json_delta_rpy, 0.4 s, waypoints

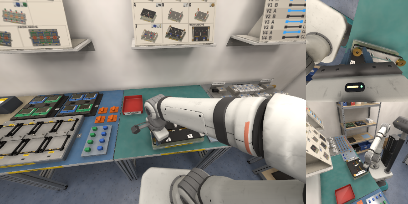R 245 155 80, 0 0 -100, 83 56 0, 35. Base. Camera 6 155 549, 73 4 -68, 6 -100 0

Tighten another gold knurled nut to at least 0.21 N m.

{"arm": {"position": {"x": 0.5, "y": -0.3, "z": 0.2}, "rotation": {"roll": -0.1, "pitch": -0.2, "yaw": 41.6}, "grip": 0.00}, "base": {"forward": 0.8, "left": 0.1, "turn_left": 0.0}}
